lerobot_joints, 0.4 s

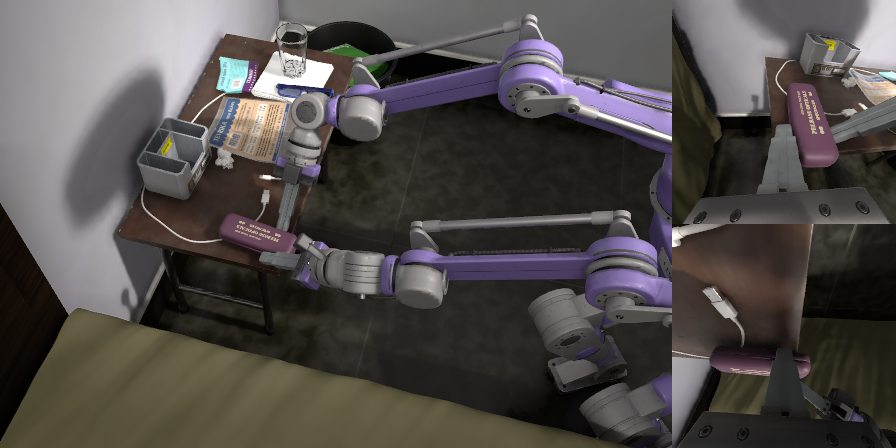R joints 31 63 108 47 74 -93, 645 -433 23, 42 46 -78, -77 64 -4, 0. L joints -32 79 104 31 23 152, 695 -368 22, 58 -65 -49, -63 -74 24, 0. Torso joints 9. Camera 822 387 1194, -19 -55 -81, -95 32 1
{"right_j1.pos": 31.2, "right_j2.pos": 63.2, "right_j3.pos": 108.1, "right_j4.pos": 47.0, "right_j5.pos": 74.1, "right_j6.pos": -92.6, "right_grip.pos": 0, "left_j1.pos": -31.6, "left_j2.pos": 79.0, "left_j3.pos": 103.9, "left_j4.pos": 30.6, "left_j5.pos": 22.6, "left_j6.pos": 152.4, "left_grip.pos": 0, "t1.pos": 9.4}

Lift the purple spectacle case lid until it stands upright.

{"right_j1.pos": 30.6, "right_j2.pos": 64.3, "right_j3.pos": 108.2, "right_j4.pos": 47.1, "right_j5.pos": 73.8, "right_j6.pos": -92.2, "right_grip.pos": 0, "left_j1.pos": -31.9, "left_j2.pos": 79.2, "left_j3.pos": 103.7, "left_j4.pos": 30.3, "left_j5.pos": 22.7, "left_j6.pos": 152.8, "left_grip.pos": 0, "t1.pos": 9.3}
